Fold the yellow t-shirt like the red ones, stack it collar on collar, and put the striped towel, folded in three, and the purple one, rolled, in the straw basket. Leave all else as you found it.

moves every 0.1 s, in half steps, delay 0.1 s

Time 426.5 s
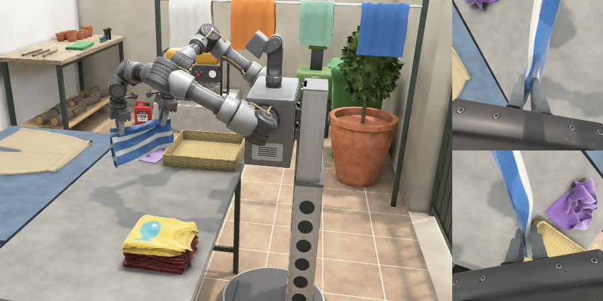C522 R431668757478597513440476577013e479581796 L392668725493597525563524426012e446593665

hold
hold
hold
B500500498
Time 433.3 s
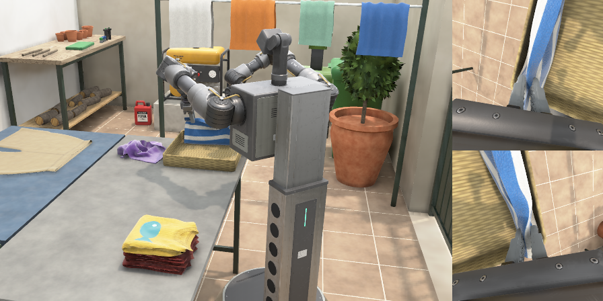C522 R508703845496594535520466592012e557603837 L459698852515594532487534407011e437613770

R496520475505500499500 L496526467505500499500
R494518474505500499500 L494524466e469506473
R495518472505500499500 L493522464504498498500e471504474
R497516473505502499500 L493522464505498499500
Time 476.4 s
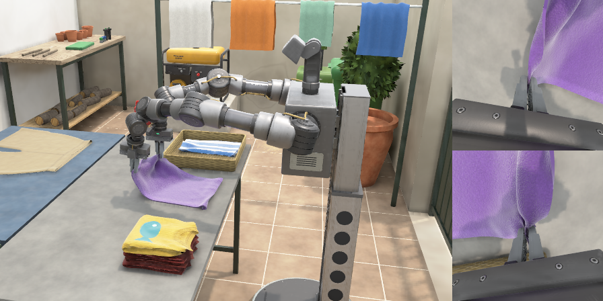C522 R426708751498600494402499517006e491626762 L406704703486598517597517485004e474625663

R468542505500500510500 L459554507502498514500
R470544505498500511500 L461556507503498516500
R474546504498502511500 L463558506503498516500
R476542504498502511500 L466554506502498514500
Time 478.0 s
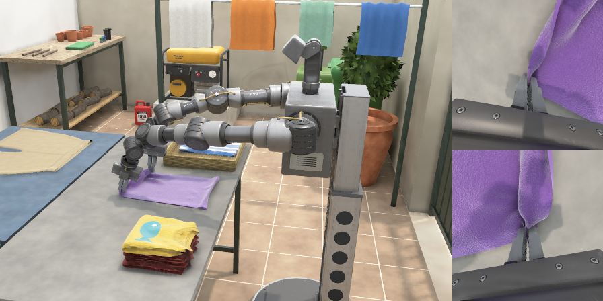C522 R417724753487599492402488518006e491641760 L394724705469593519593533488004e477648670

hold
R496498501500500502500 L498500500500500502500
R494498501501500504500 L494500501501498504500
R490500502501502506500 L490502500501498506500
R486500502501502508500 L486502500501498508500
R480502501502502510500 L482502499502498510500
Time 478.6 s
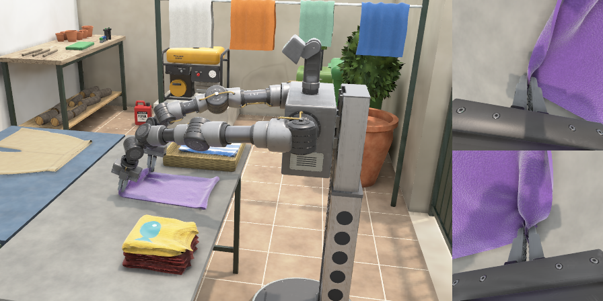C522 R416724753484598493403486519006e491641761 L392724705467592519593536489004e477649670

R478502502502500512500 L478500500502498512500
R476502502502502514500 L476502502502498514500
R476500504500502514500 L478502502502498514500
R478500504500502512500 L480502501502498512500
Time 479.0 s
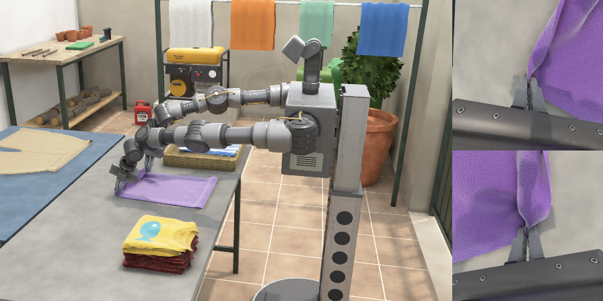C522 R411724754476597494405477519006e491642762 L388725705459589520590543490004e477651669

R482500503502500510500 L484500501502498510500
R488500500501500508500 L488502502501498508500
R494500501501500504534 L492500499501498504536
Le500502502
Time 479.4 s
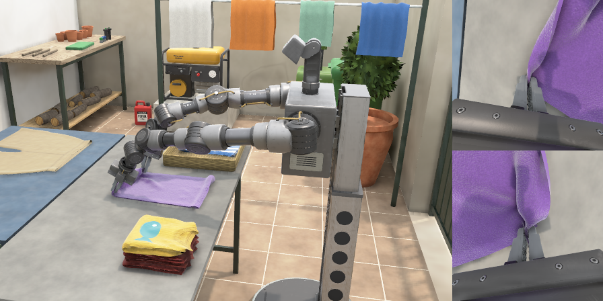C522 R408725754470595495406472520006e491642763 L385725705453586520587549492004e478653670

R498500500500500502500
hold
hold
hold
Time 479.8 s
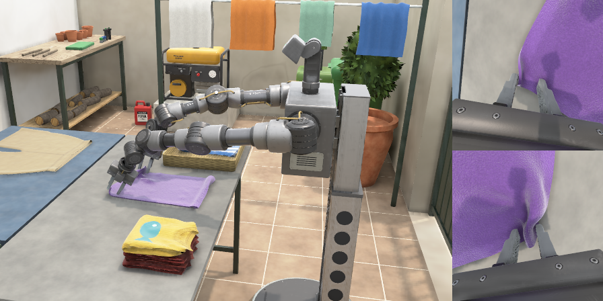C522 R408725754469595495406471519040e491642764 L385725705453586520587549492040e477652670

hold
hold
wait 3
R500496500 L500498500
R500488502 L500492500
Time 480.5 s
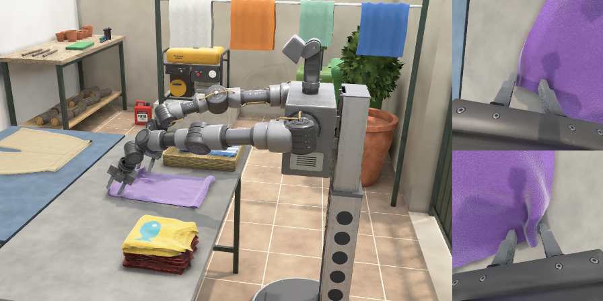C522 R408724754469595495406471520040e491642764 L385724705453586520587549492040e477652670

R498478502 L500482500500502498500
R496470503 L500472498
R496462503 L498464498500500498500
R496456503 L498462498
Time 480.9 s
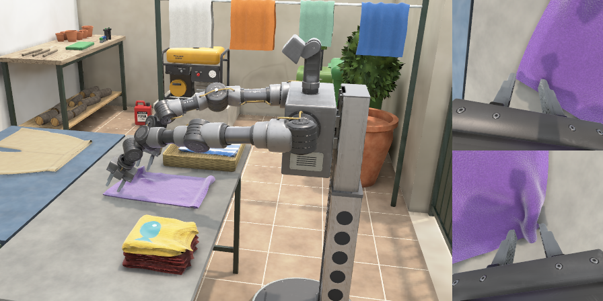C522 R407719755469595495406471520040e491638764 L384720705454587520587548492040e476648669

R498458502 L500464500499500496500
R497464505 L500468498
R496474503 L500478500
R498484502 L500486498
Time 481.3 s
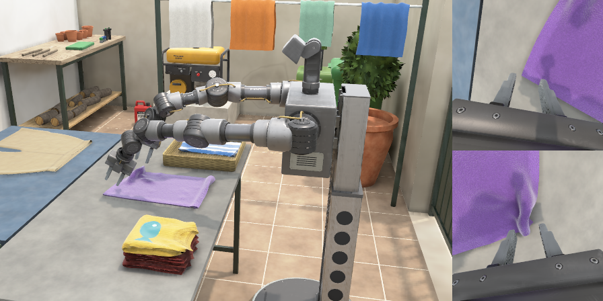C522 R407711756469595495406471520040e491633764 L384713705456587520588547492040e476644669

L500494498
hold
hold
hold
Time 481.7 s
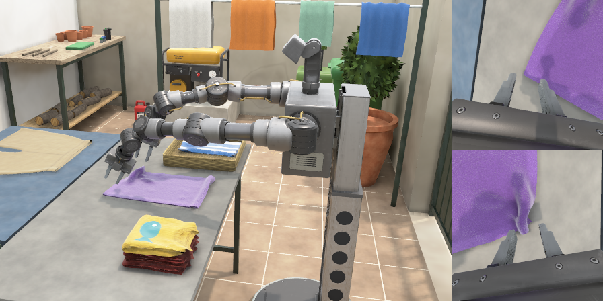C522 R407710756469595495406471520040e491633764 L384712705456588520588546492040e476644669

R508498497500500498500 L510498496500500498500
R517494493 L521494492499500496500
R531488491499500496500 L539484489499502492500
R546482486499500494500 L558478486498502488500
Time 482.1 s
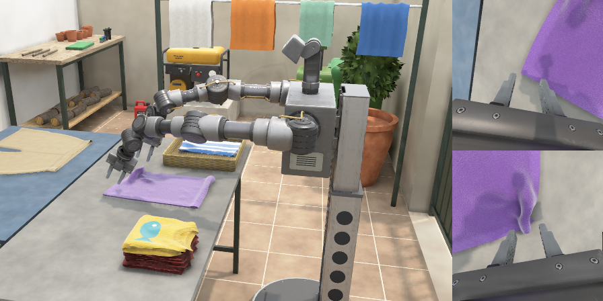C522 R410710755471595495406472520040e491630769 L388712703458589519589544491040e473637663

R560480482499500494500 L576474483498504486500
R567480478499500492500 L588476479497504484500
R571484478498498490500e514462546 L591478476499504482500
R571488478498498490500 L589484476499502482500
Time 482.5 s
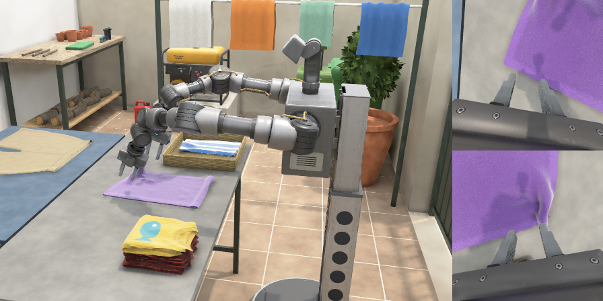C522 R423706751475597494405477520040e494621780 L405706700468593519593535488040e470624645

R574492479498498490500 L592488478497502482500
R574494479498500490500 L592492480497502482500
R576498481498500490500 L592496482497502482500
R577500479499500492500 L590500480497502484500e504480463
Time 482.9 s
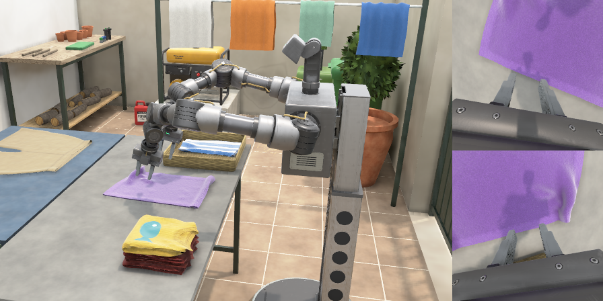C522 R438704746482598493403483519040e497617788 L423704695479596518596524486040e470619634

R576502479501498492500e510488523 L590504482496502487500
R576506479e507492517 L590508482496502489500
R576512479499500494500e507496519 L590512482496500490500
R577518479499500492500 L590518482494500491500
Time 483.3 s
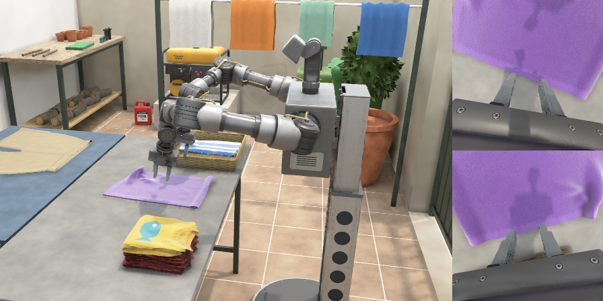C522 R454705742485599493403487519040e499616792 L442705692485598516597517485040e471616627

R578520480499500492500 L591522484494502491500
R578524480501498494500 L589524485494502491500
R579528478501498494500 L589530485496500490500
R577530479499500494500 L587530485496500490500
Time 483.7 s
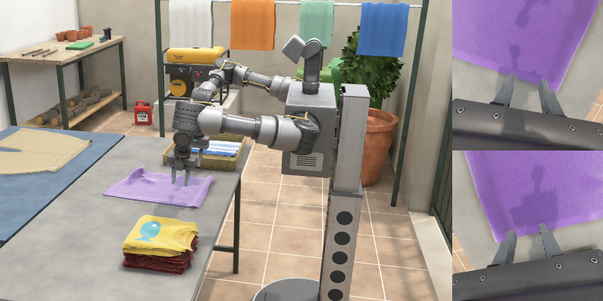C522 R470710737490599493402491518040e499618794 L460710689491599512598511484040e471618624

R570530482499500494500 L578532484496502490500
R560528486499500494500 L565528489497502492500e497514505
R543520489 L547520492497500494500e499504506
R525512494 L530512497e499504506
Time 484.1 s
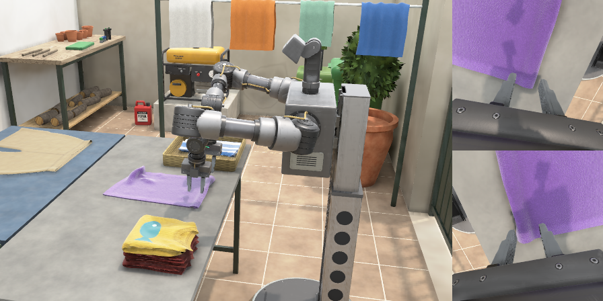C522 R482716734493599492402494518040e498623794 L474716686496599510598506483040e470621624

R514506498 L514508498
L504502499
hold
hold
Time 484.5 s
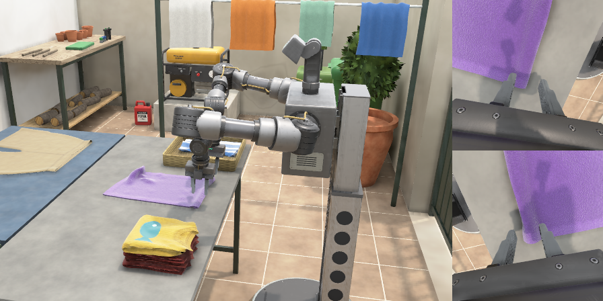C522 R484717734493599492402495518040e498623794 L476717686497599510598505483040e470622624

R498502500502500498500 L500502500
R496508501 L498508500498500500500
R496516501501498496500 L496516501496500499500
R494522501503498495497 L494522503496500499497
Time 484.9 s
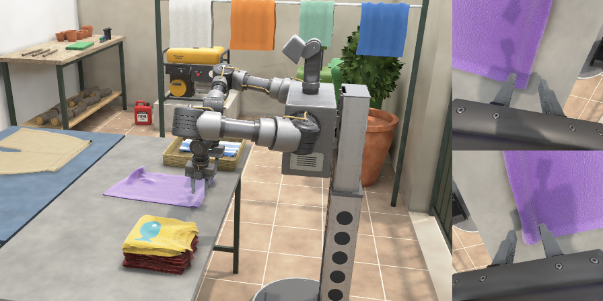C522 R484718734495600493402496518040e497624793 L475718686497600508598504483040e470623626

R494528503503498495500e493512485 L496526503496500499500
R496530503503500495500 L498530500496500499500
R498530500 L500530500
R500526500 L500526500
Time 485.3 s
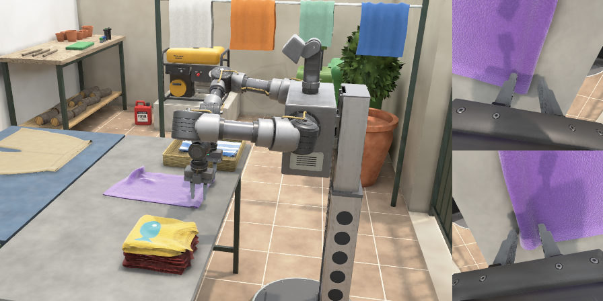C522 R483724734498600495402499517037e496628791 L475724686498600506598503483037e469627628

R500518500 L500520500
R500510500 L500510500
L500504500
hold
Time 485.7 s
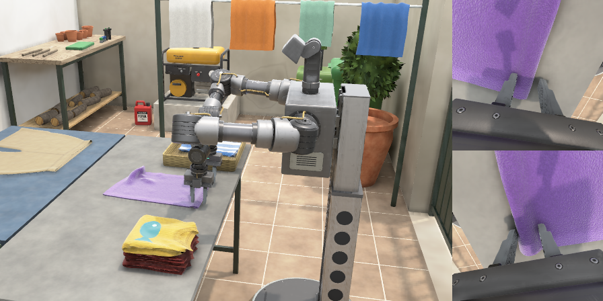C522 R483727734498600495402499517037e496630790 L475727686498600506598503483037e469630629

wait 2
R500500500
R500502500 L502502500
R500504500 L502504500
R500506500 L500506500
R500506500 L500506500
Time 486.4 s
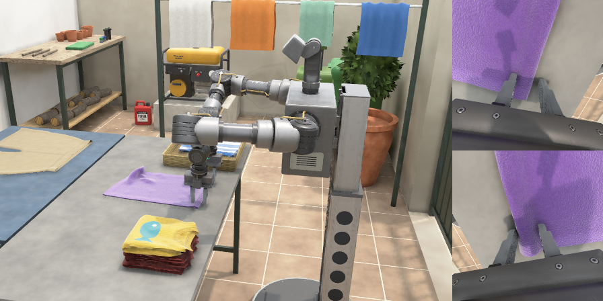C522 R483728734498600495402499517037e496631790 L475728686498600506598503483037e469630629

R500506500 L500506500
R500504500
R500504500 L500504502
R500504500500500500490 L500504502500500500488
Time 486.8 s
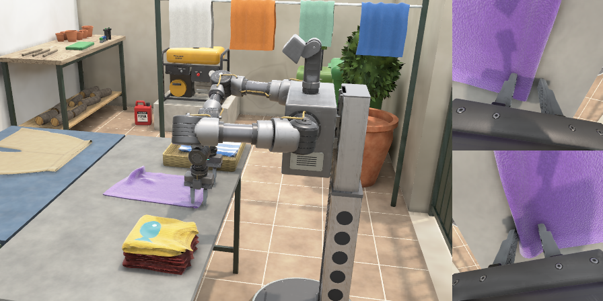C522 R483729734498600495402499517037e496631790 L475728686498600506598503483037e469631629

R500504500500500500490 L500504500
R500504500500500500490
R500504500500500498493
hold
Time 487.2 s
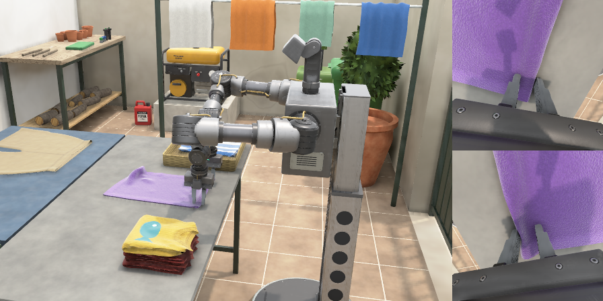C522 R482729734498600495402498517024e496631790 L475728686497600506598504483026e469631629

hold
R502504500500500500490 L500504500500500498490
L500504500500500498490
R502506500500500500496 L502506498500500500491
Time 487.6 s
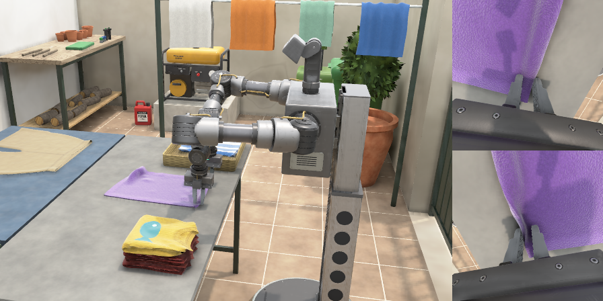C522 R483729734497600495402498517016e495631790 L474728686497600506598504483018e469631629

R500506500
L500506498498500498500
R500504500 L500504498
R498500500500500500500 L498502500500500500500
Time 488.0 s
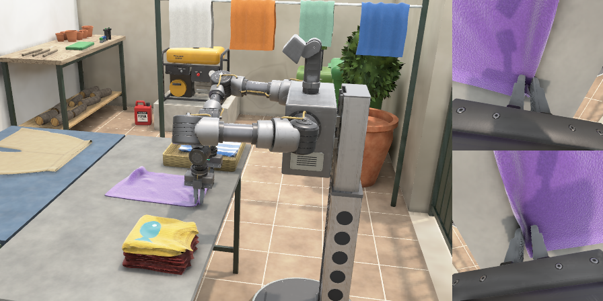C522 R483729734497600495402498517014e496631790 L475728687497600506598503483011e469631629

hold
hold
L500502500500500500503
hold
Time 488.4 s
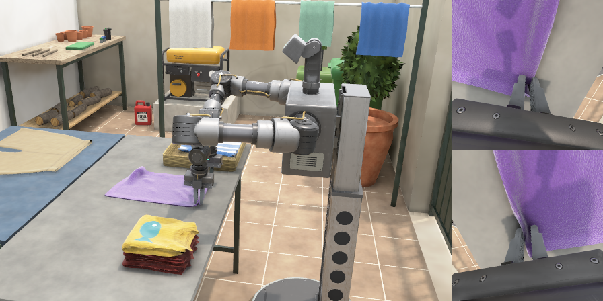C522 R482728734497600495402498517013e496631790 L475728687497600506598504483011e469631629

R500502500500500500493 L500502498500500500495
R500502500500500500493 L500502498500500500493
R500502500500500500493 L500502500500500500493
R500502502500500500495 L500502500500500500495
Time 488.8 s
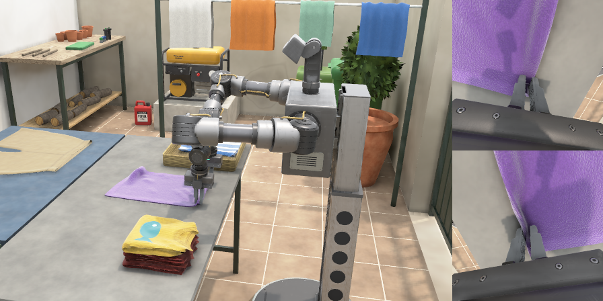C522 R482728734497600495402497517008e495631790 L475728687497600506598504483007e469631629

hold
hold
hold
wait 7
R506504501500500498500 L502500500
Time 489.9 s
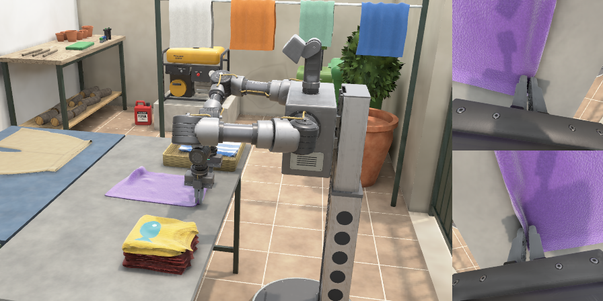C522 R482728734496600495402497517007e496631790 L475728687497600507598504483005e469631629

R510500500499500496500 L508498499500500498500
R518494501 L515492495499500496500
R524488498499500496500 L521486494499500496500
R530482497499500494490 L527482493499500494500
